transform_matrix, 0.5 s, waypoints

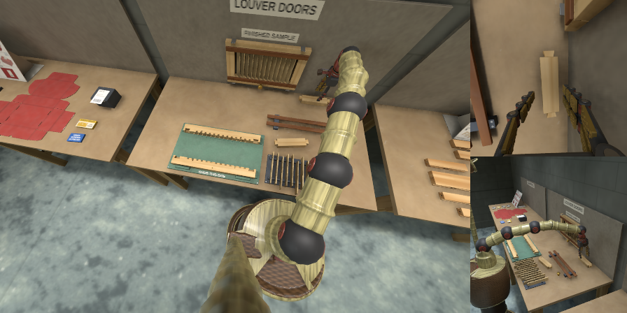R 903 -189 86, 16 0 -99, 99 1 16, 65. Base. Head 11 66. Camera 42 199 847, 39 8 -92, 19 -98 0
matrix: -0.007 0.986 0.165 0.903 1.000 0.006 0.004 -0.189 0.002 0.165 -0.986 0.086; gripper: 0.065
base: 0.000 0.000 0.000
head: 0.187 1.150

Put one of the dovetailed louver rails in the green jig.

matrix: -0.007 0.985 0.174 0.917 1.000 0.007 -0.002 -0.186 -0.003 0.174 -0.985 0.038
